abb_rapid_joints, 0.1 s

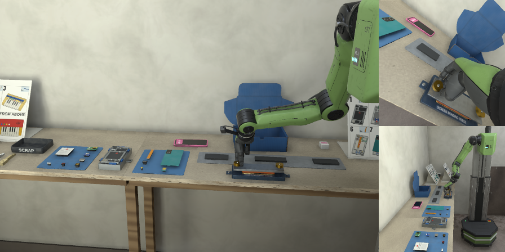R joints -9 33 90 -85 99, 338 -465 50, 1 6 -100, -8 -99 -6, 8, tips 7 36 122, 24 65 125, 5 54 122, -10 43 55. Torso joints 879. Base. Camera 482 881 675, 3 -94 -34, -100 -4 0
MoveAbsJ [-9.1,33.5,90.4,-85.2,99.2], vmax, fine, tool0;
g_MoveTo 8.1;
Set_thumb [7.1,36.5,121.8];
Set_index [24.0,64.8,125.3];
Set_middle [5.3,54.5,121.7];
Set_ring [-9.9,43.2,55.4];
Set_torso [878.9];
Set_base [0.0,0.0,0.0];

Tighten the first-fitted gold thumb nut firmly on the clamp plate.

MoveAbsJ [-8.4,33.3,90.0,-84.1,98.1], vmax, fine, tool0;
g_MoveTo 8.9;
Set_thumb [7.0,34.9,121.8];
Set_index [24.5,65.8,125.2];
Set_middle [5.3,57.6,121.7];
Set_ring [-10.4,42.4,56.3];
